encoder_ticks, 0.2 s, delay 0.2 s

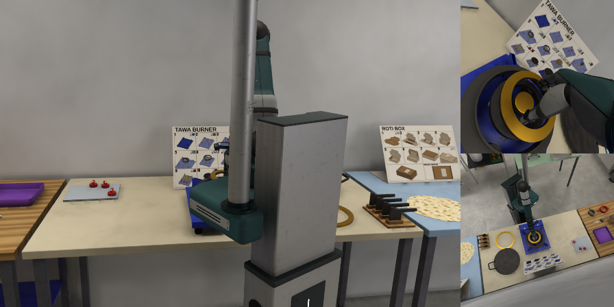R joints 28 21 139 -18 0, 441 -187 965, 0 0 -100, 88 -47 0, 83, tips 18 8 128, 22 107 124, 4 105 125. Torso joints 708. Base. Camera -761 751 1464, 76 -59 -26, -61 -79 3
2369,2287,3635,1849,2045,83,18,8,128,22,107,124,4,105,125,708,0,0,2048

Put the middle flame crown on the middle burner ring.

2363,2306,3632,1832,2051,96,22,-39,108,28,124,114,-5,140,110,708,0,0,2048
